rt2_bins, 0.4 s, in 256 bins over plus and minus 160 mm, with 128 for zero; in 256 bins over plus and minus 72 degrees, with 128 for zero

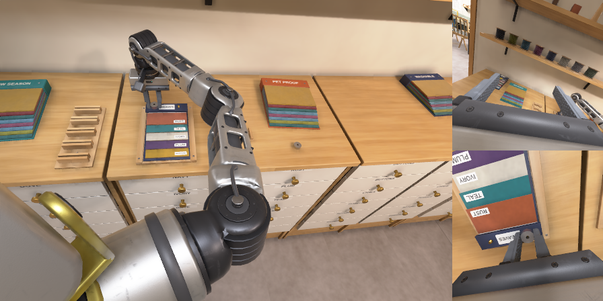R 587 -271 59, 0 0 -100, 38 93 0, 24. L 342 273 450, 97 -22 -7, -21 -97 14, 110. Base. Camera -37 -111 622, 49 -39 -78, -51 -86 11

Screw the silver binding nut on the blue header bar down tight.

0 128 128 128 128 128 41 253 128 128 128 128 128 128 0 128 128 128
